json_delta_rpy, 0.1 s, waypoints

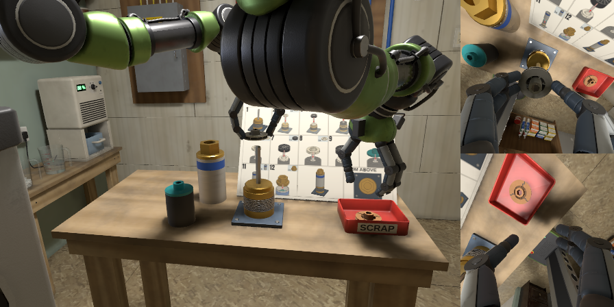R 448 -399 931, 0 0 -100, -76 -65 0, 59, tips 0 -39 145, 12 38 146, -12 38 146. L 533 -170 1017, 0 1 -100, 26 -97 -1, 48, tips 0 31 145, 12 -33 146, -12 -34 146. Base. Camera -172 -237 1177, 94 18 -29, 17 -98 -4

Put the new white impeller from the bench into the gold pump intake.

{"right": {"position": {"x": -0.2, "y": 1.4, "z": 0.6}, "rotation": {"roll": 0.1, "pitch": 0.0, "yaw": -0.5}, "thumb": {"thumb_x": 0.0, "thumb_y": -0.3, "thumb_z": 0.0}, "index": {"index_x": 0.0, "index_y": -0.4, "index_z": 0.1}, "middle": {"middle_x": 0.0, "middle_y": 0.7, "middle_z": 0.0}}, "left": {"position": {"x": -1.7, "y": -5.7, "z": -15.3}, "rotation": {"roll": -0.5, "pitch": 0.0, "yaw": -0.5}, "grip": 0.27, "thumb": {"thumb_x": 0.0, "thumb_y": -16.0, "thumb_z": -4.0}, "index": {"index_x": 0.0, "index_y": 13.3, "index_z": -2.3}, "middle": {"middle_x": 0.0, "middle_y": 15.4, "middle_z": -2.8}}, "base": {"forward": -0.2, "left": -0.2, "turn_left": 0.0}}
